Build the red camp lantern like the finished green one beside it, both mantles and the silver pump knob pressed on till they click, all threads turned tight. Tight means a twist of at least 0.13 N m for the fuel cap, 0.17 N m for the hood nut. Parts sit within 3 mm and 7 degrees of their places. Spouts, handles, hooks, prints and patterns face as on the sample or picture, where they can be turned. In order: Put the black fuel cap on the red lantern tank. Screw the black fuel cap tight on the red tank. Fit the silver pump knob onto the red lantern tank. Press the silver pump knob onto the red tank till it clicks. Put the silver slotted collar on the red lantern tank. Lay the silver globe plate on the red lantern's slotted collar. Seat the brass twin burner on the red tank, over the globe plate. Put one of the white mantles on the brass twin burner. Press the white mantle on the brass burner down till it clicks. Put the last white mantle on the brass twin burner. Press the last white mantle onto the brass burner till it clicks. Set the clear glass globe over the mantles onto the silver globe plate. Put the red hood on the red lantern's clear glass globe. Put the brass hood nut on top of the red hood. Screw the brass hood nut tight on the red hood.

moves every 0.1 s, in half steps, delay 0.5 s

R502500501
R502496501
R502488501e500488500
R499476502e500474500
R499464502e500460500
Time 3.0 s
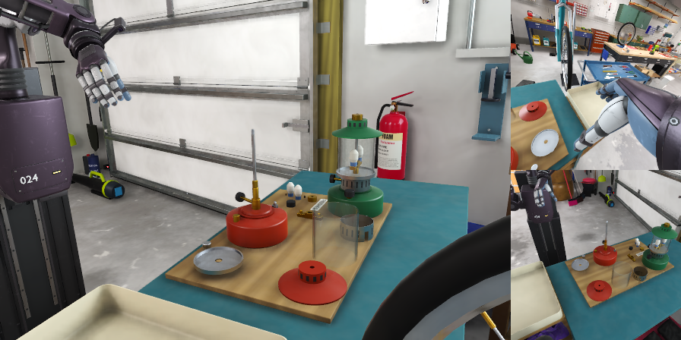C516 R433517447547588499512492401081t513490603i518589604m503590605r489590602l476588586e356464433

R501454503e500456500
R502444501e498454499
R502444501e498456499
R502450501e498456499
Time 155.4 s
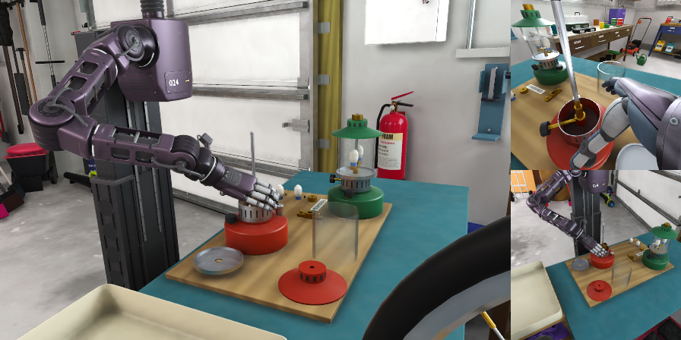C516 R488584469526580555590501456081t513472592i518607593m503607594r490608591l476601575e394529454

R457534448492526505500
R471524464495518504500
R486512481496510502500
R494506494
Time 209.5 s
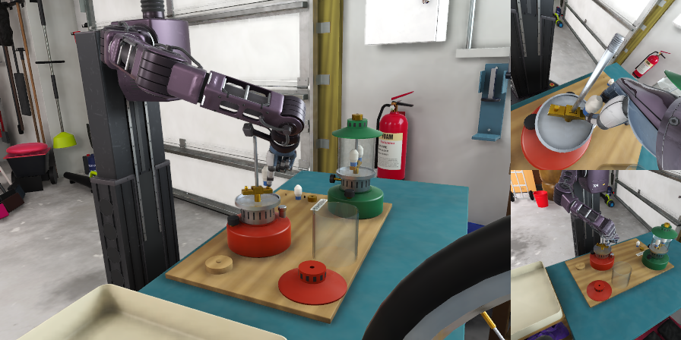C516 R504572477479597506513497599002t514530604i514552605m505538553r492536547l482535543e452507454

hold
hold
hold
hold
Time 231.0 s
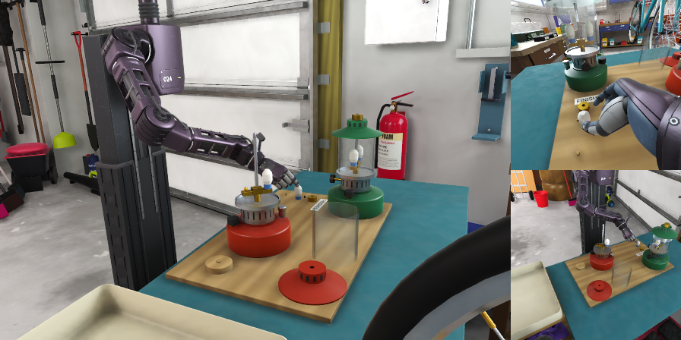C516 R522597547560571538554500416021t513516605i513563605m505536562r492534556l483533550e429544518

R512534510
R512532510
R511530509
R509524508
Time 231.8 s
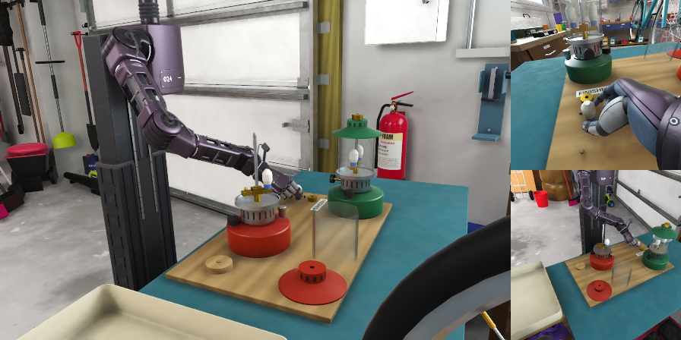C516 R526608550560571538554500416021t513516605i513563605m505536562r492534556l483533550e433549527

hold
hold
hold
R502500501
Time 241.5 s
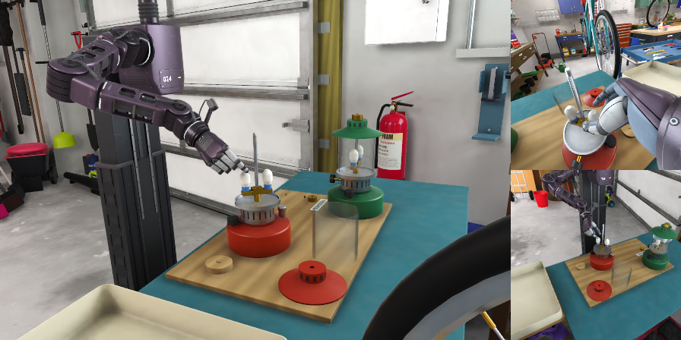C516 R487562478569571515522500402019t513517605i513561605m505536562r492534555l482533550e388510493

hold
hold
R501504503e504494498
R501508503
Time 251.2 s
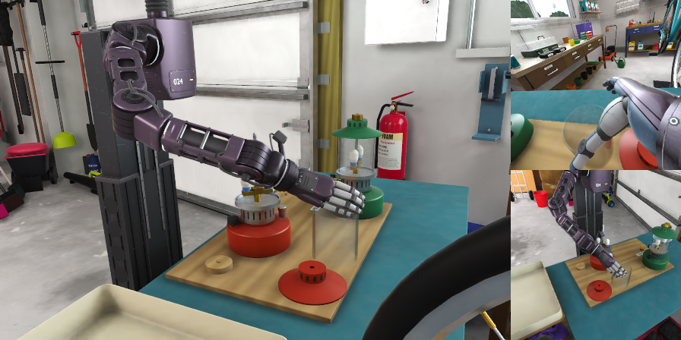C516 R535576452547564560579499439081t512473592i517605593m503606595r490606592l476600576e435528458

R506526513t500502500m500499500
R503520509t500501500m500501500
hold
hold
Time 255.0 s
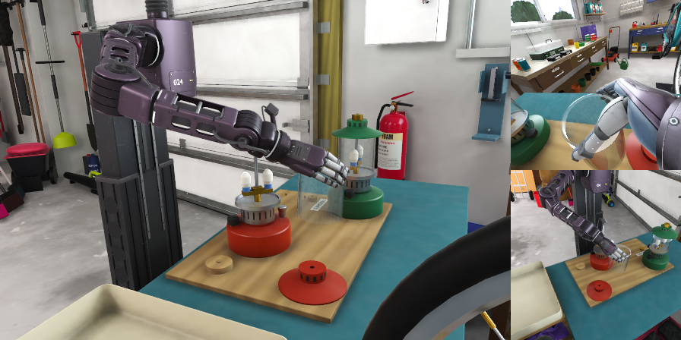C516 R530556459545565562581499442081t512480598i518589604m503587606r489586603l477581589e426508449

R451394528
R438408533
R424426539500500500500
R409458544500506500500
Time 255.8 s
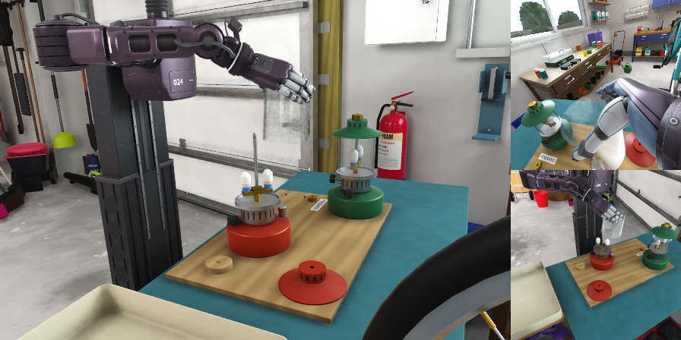C516 R511515468542564564584499445081t512480598i518589604m503587606r489586603l477582589e404491447

R504594501
R503592502
R499592504
R498590503t498508503m502490501r501497501
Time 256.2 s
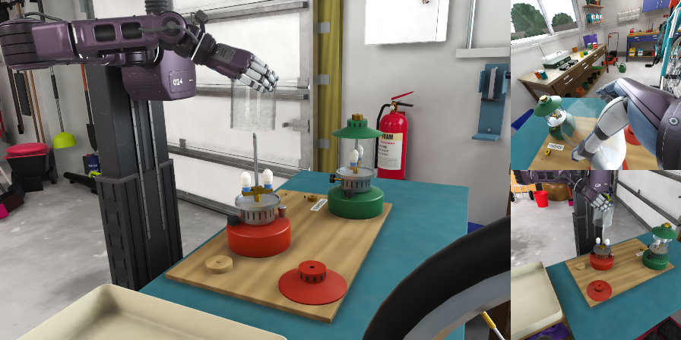C516 R495519475547564561579499439081t513480599i518589604m502586606r489586603l477582589e390493450

R499588502
R501572503
R501552503
R501526503
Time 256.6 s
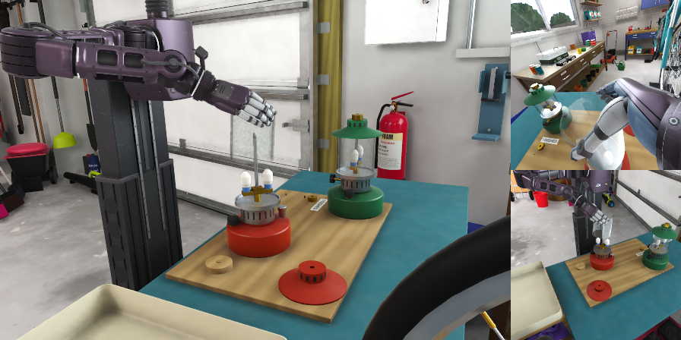C516 R496539475547564561579499439081t514480599i518589604m502586606r489586603l476582589e392497450

R499512502
Rr501498500
hold
R501498503
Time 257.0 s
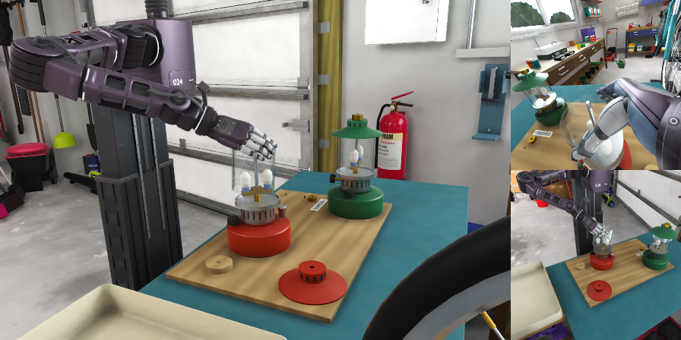C516 R496554475547564561579500439081t513480599i518589604m503586606r489586603l476582589e396502449

hold
hold
hold
hold
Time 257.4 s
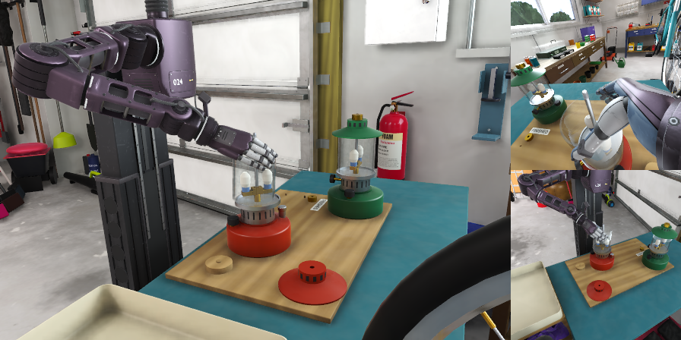C516 R495555475547564560579499439081t513480599i518589604m503586606r489586603l476582589e396503449

R501500503
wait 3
R501498503
R504500505501500498500
R506502506504500498500
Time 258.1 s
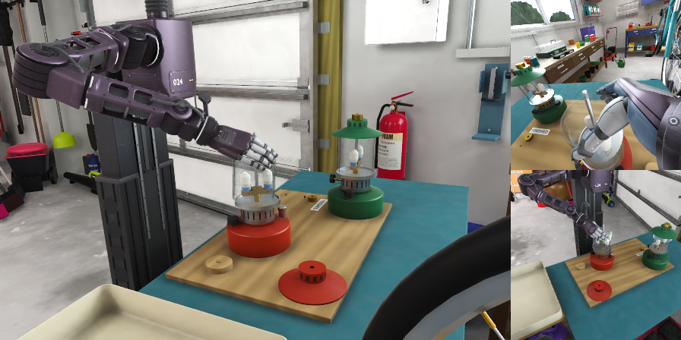C516 R496556475547565560579499439081t513480599i518589604m503586606r489586603l476582589e396503449

R507504504505500496500
R505504503
R503506502
R501506503501500498500
R501506503
R501506503
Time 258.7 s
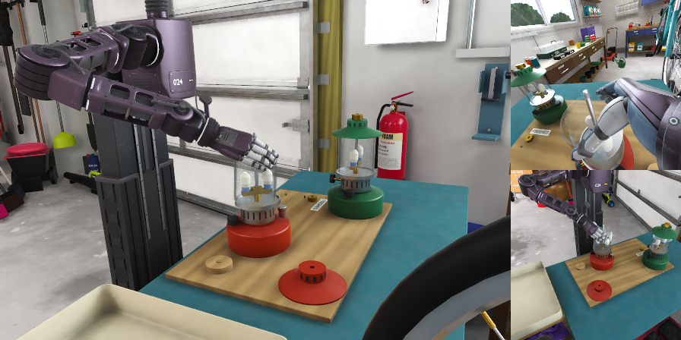C516 R497556475548562562579499439081t513480599i518589604m503586606r489586603l476582589e397505449

hold
R501498503
hold
hold
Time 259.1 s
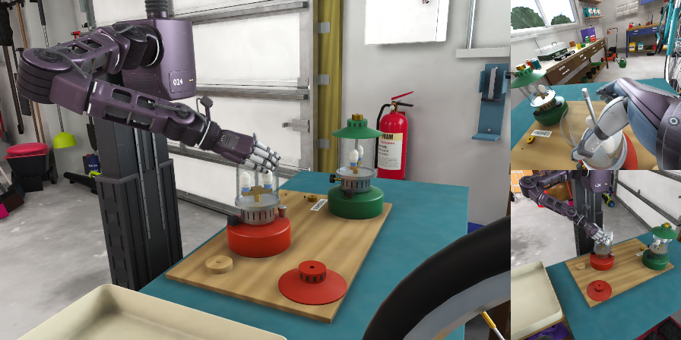C516 R497557475549561562579499439081t513480599i518589604m503586606r490586603l476582589e397506450

Rt500509502i497490502r500497501
hold
hold
hold
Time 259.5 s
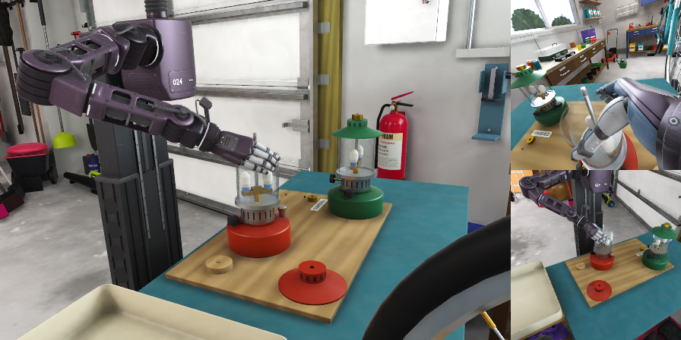C516 R497558475549561562579499439081t513480599i518589604m503586606r490586603l476582589e397506450

R501498506t499505503i500494502m500494501r500498500
Rt499500500i500499500m500499500r500499500l500501500
Rt499498499i500502499m500502499r500502500l500502499
Rt501497498i500504498m501504498r500504499l500503498
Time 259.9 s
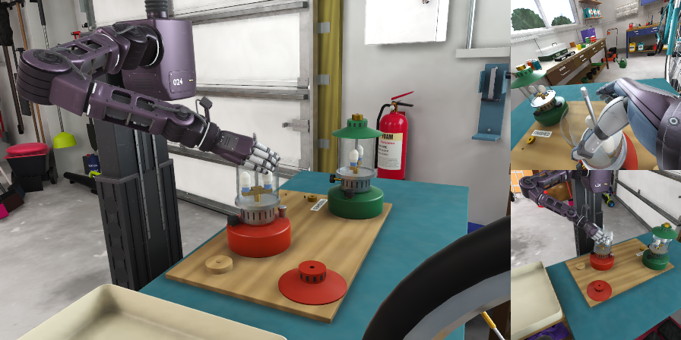C516 R497558475549561562579499439081t513481599i517589604m503587606r489586603l476582589e397506450

Rt503494496i500508495m501511494r500509495l500508495
Rt499496497i500508495m501511494r501510495l500511492
Rt499499498r500509495
Rt499504502m500503498l500508494
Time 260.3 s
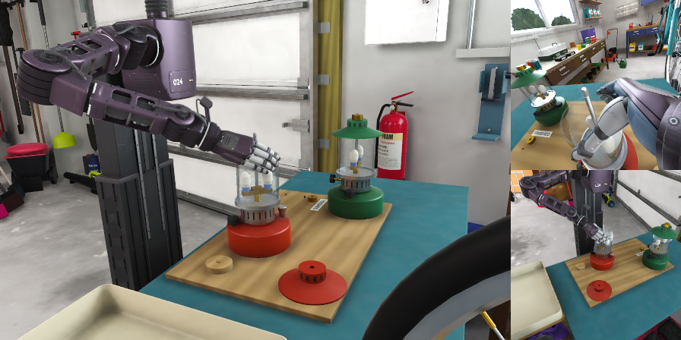C516 R497557475549561562579499439081t512479598i517590603m503588606r489587603l476583589e397506450

Rt501505503i501501500r500503498
Rt502505503
Rt500503501
hold
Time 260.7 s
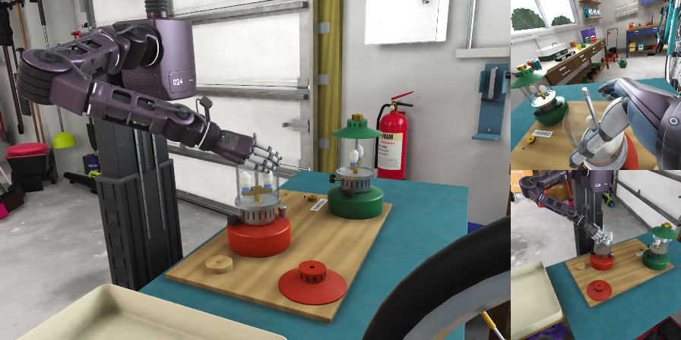C516 R497557476549561562579499439081t513474594i517598598m504600600r490598598l476593582e397506450

hold
hold
hold
R502500501
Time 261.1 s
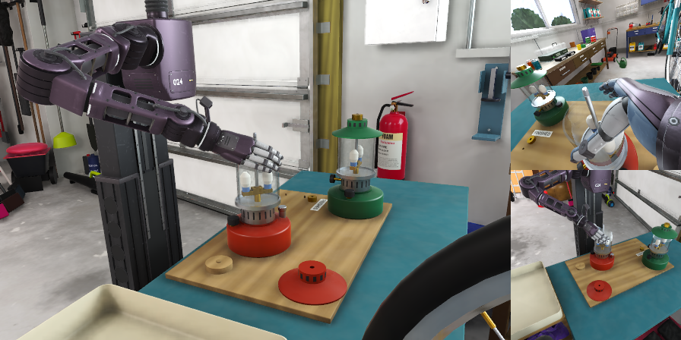C516 R497557476549561562579499439081t514479597i518599598m504600599r489601596l476598578e397506450

R503500499t500500501
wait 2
R501500503
hold
R498494499
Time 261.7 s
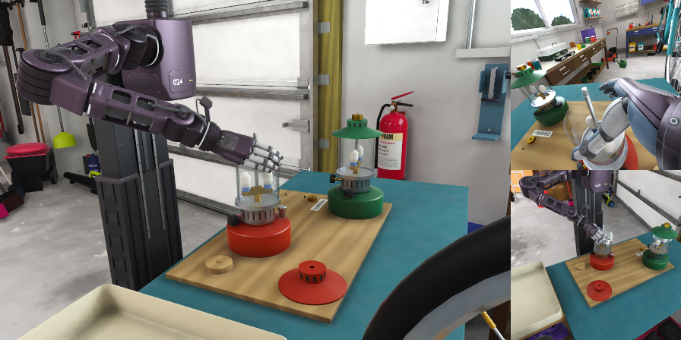C516 R497557475549561562579499439081t513479597i518599598m504600599r489601596l476598578e397506450

R491480492t499501500
R488464482497502501500
R489450469497508501500
R501446451496516502500t500499500
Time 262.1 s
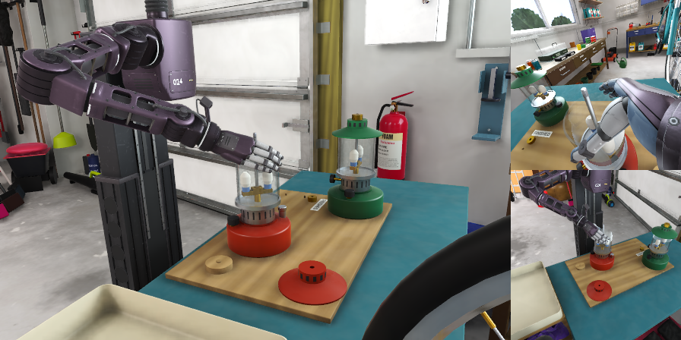C516 R497557475549561562579499439081t513479598i518599598m504600599r489601596l476598578e397506450

R519458427497526505500
R532484411496530507500
R536516409496530507500
R534546415495528504500
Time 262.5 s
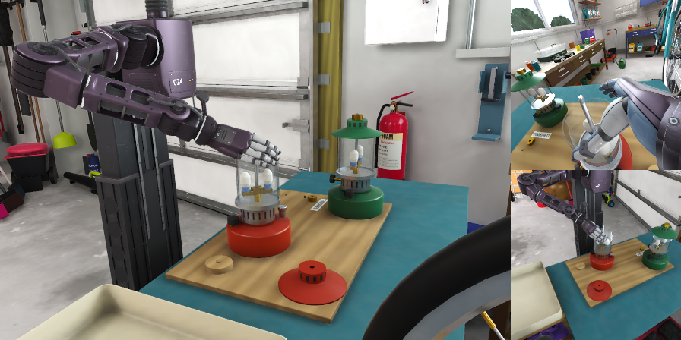C516 R495551471550562561578498437081t512480598i518599598m504600599r489601596l476598578e394501450

R533570428495528504500
R532586440497528505500
R534594448498530503500
R533598453498530503500e553570511
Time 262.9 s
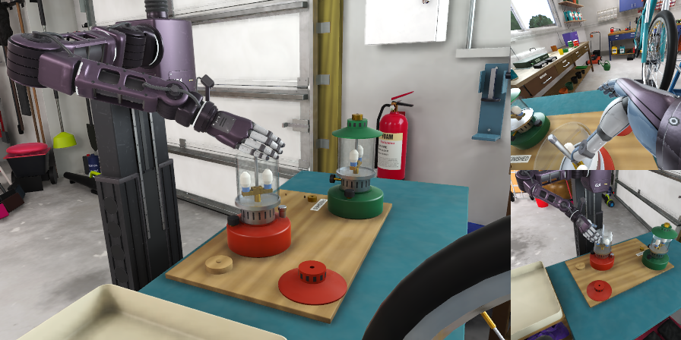C516 R501548452559566547563500422081t512479598i518599598m504600599r489601596l476598578e396499449

R533600457498530503500e556572517
R533600460498528503500e558576524
R531600463498528503500e560578532
R527586470498526503500e555568533
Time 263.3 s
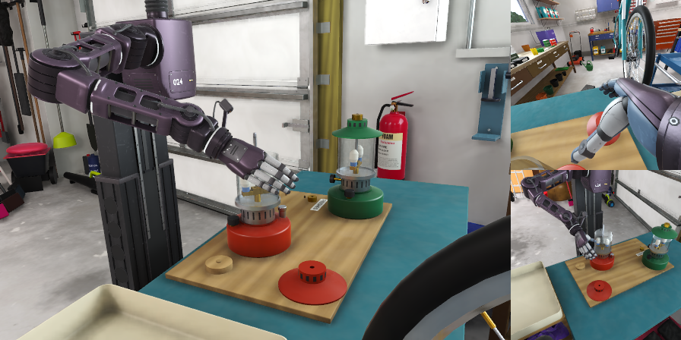C516 R507563440564568536549500413081t512479598i518599598m504600599r489601596l476598578e405509449

R520564480499520502500e544550528
R512540489499512502500
R505520496
R500506500
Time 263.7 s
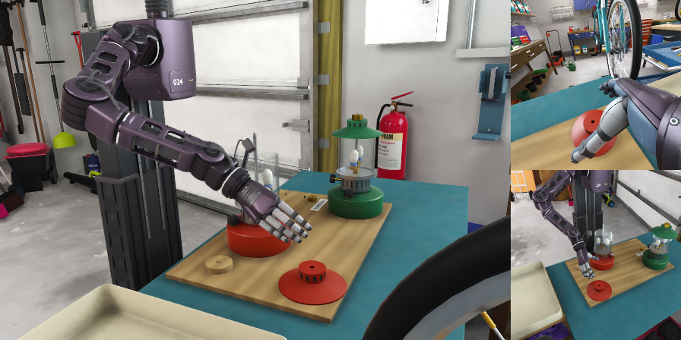C516 R514586429568570521529500404081t512479598i518599598m504600599r489601596l476598578e417524453

R501502503
hold
hold
R499498502
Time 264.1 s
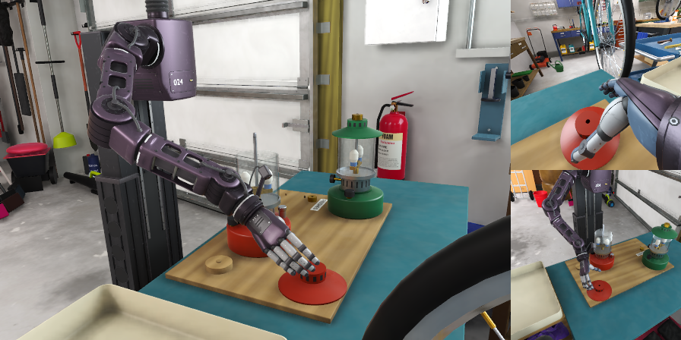C516 R517593426569571516522500403081t512479598i518599598m504600599r489601596l476598578e424531457

hold
hold
hold
hold
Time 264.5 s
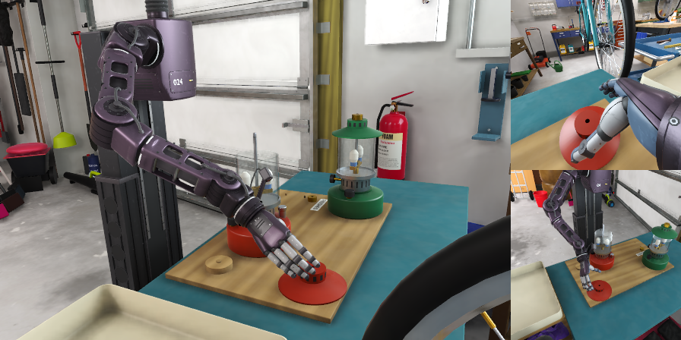C516 R517593426569571516522500403081t512479598i518599598m504600599r489601596l476598578e424531457

hold
R499498502
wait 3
Ri499500500
Rt500502501i498498501m499490502r500494502l500499501
Rt500506503i496494503m500457495r500467503l500486509
Rt501509505i496491505m501443478r501440484l503455508
Rt501509504i497492504m502453466r502444463l506439486
Rt500506503m502479471r502469460l505453464
Rm501493483r501492475l503480467
Rr501499493l501497484
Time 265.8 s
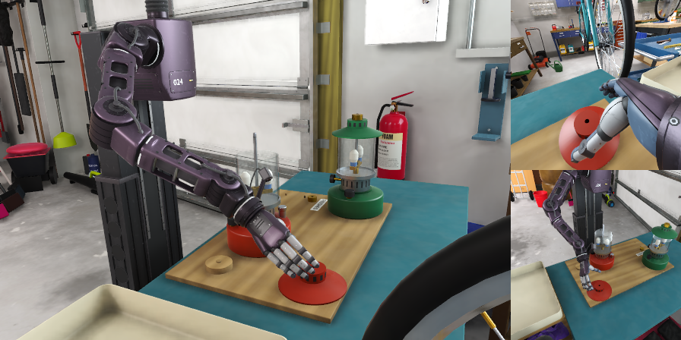C516 R516593426569571516522500403081t512482600i515596600m503571599r489579600l476589585e424531457

Rm500498497r500500498
Rr500500498l500500498
Rm500500499l500500498
hold
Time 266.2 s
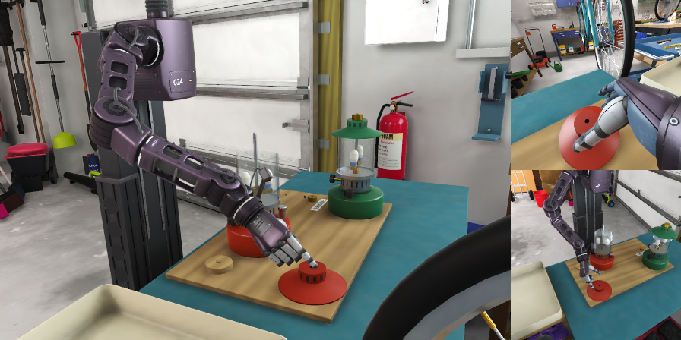C516 R516593426569571516522500403062t512489603i513589604m505538565r491534558l482533555e424531457

Rl500500498
hold
hold
hold
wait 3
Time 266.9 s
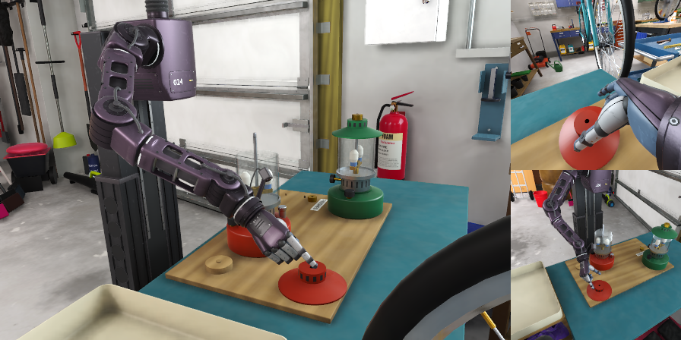C516 R516593426569571516522500403061t513490603i513589604m505537562r492534556l482533550e424531457

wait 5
R502510504t500504501i500491502
R506524506
R510534507t500504501
R513536506t500503501
R513534506t500508502i500494501m500500499r500500499l500500499
R511528505t500505500i500499500m500499500l501500500
R505516503t500504501i500495501m500500499
Rt500509501i500490501m500500498r500500498l500501498
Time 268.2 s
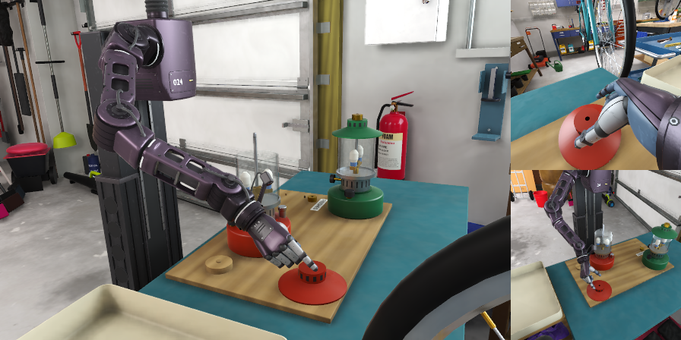C516 R518598427569571516522500403052t513494604i513580605m505537562r492534556l482533550e426534459

Rt500499499i500502499m500500501r500499500l500501500
Rt500501500i500500499m500500501
Rt500506500i500494500m500500499r500500499l500500499
Rt500511500i500488500m500500497r500500497
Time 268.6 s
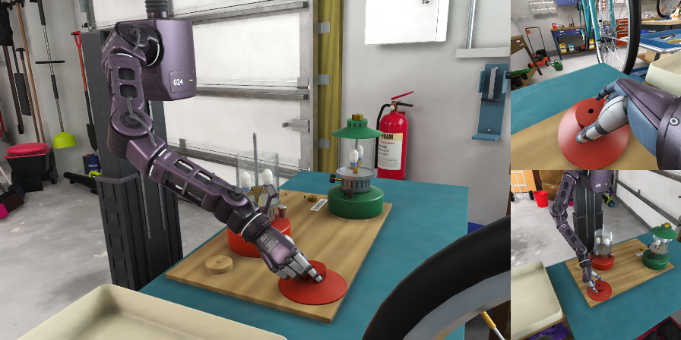C516 R520603427569571516522500403045t513500606i513577606m505536562r492534555l482533550e430539463

Rt500498498i500498499m500500501r500500501l500499501
Rt500492499i500504499
Rt501500500i500497499m500500501r500501501l500500501
Rt501515499i501484498m500500497r500500498l501500498
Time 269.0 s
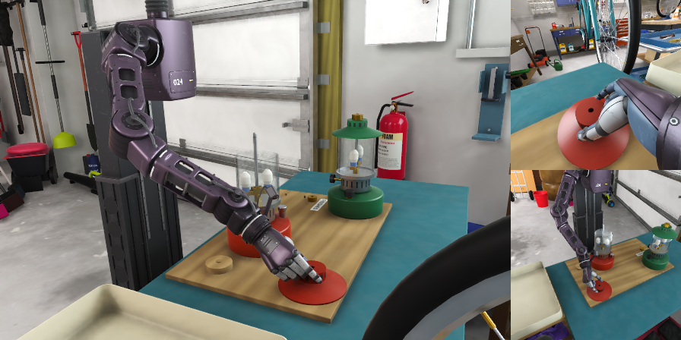C516 R520603427569571516522500403039t513503606i513573606m505536562r492533555l482533549e430539463

Rt501520499i502480498m500500497
Rt500497499i500499500m500500501r500500501l500500501
Rt500503500i500492499m500500501r500501501l500500501
Rt501511500i501486498m500500499r500501499l500501499
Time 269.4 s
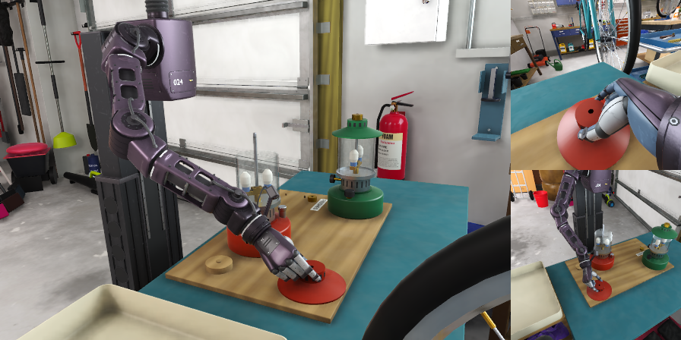C516 R520603427569571516522500403039t513502605i513571605m505536562r492534555l482533550e430539463

Rt501518499i501484497m500500497
Rt501520499i501483497r500500498
Rt501520498m500500497r500500498l501500498
Rr500500498
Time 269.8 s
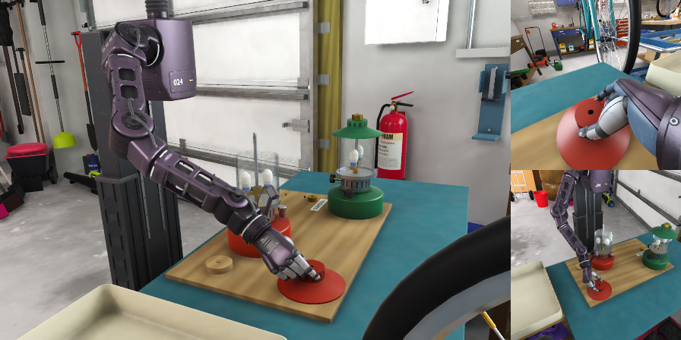C516 R520603427569571516522500403035t513504605i513566605m505536561r492534555l482533550e430539463

Rm500500497r500500498l500500498
R501500503i503482496r500500498l500500498
hold
R501496503m500501498r500500498l500500498
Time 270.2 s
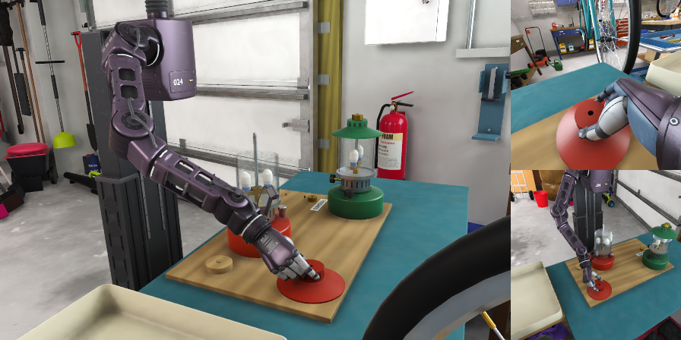C516 R520603427569571516522500403033t513505605i512564605m505536557r492534552l483534547e430539463

R501482503
R498464503
R495436511500496500500m500501499r499501499l500501499
R492412519500494500500e462440456
R488396526500490500500e457428453
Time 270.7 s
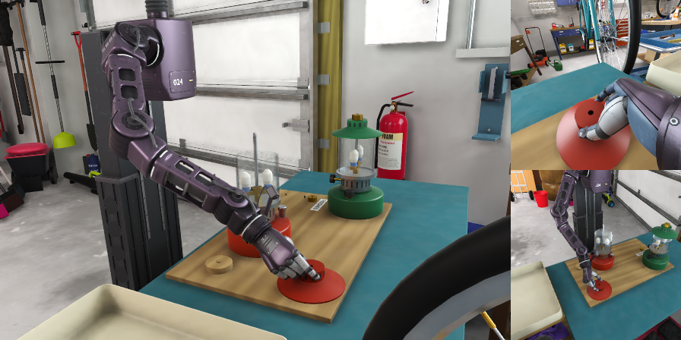C516 R520603427569571516522500403033t513505605i513564605m505537554r492534549l482534544e430539463

R486394529500488500500e455428459
R485390533500486500500r500501499l500501500e455430466
R484390535500484500500e459428471
R484390535501484498500
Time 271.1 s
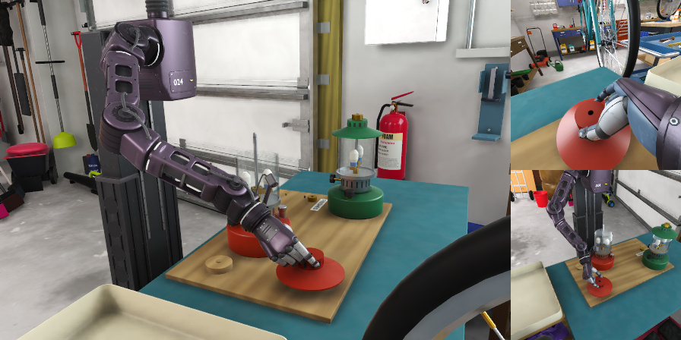C516 R519589430568571517525500403034t513505605i513564605m505538553r491535548l482534543e425531457

R483392537501484498500
R484394540500482500500
R482394543500480500500
R478396548500478500500
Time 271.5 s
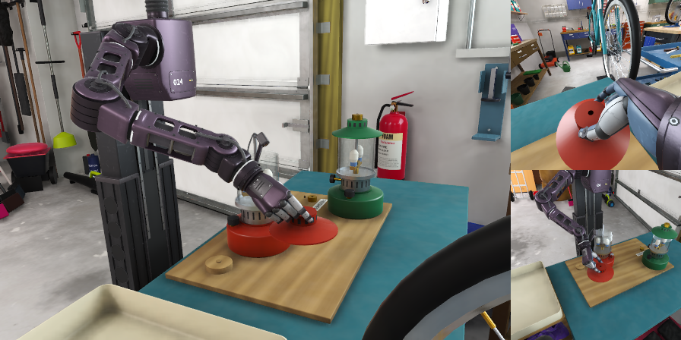C516 R516568436566571523534499406034t513505605i513564605m505538553r491536547l482535543e416517450

R475402553500476500500
R472410561500472500500
R467424569500466500500
R462448576500462500500
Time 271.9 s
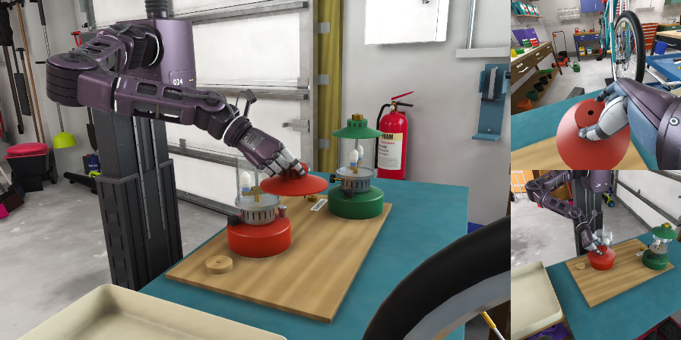C516 R513549443564571530543500410034t513505605i513564605m505538553r491536547l482535543e409505448

R460472579501460498500
R461494577501460498500
R463510574500462500500t502519499
R474520557500472500500
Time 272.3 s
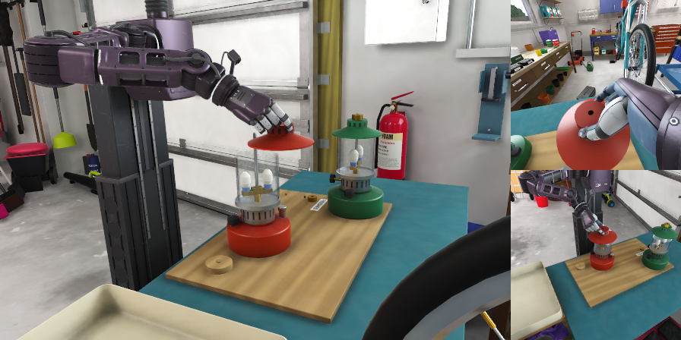C516 R506531457555571543562500422034t513505605i513564605m505538553r491536547l482535543e401498448

R486522536500482500500
R493516517502490501500
R498508511
R499502504500498500500
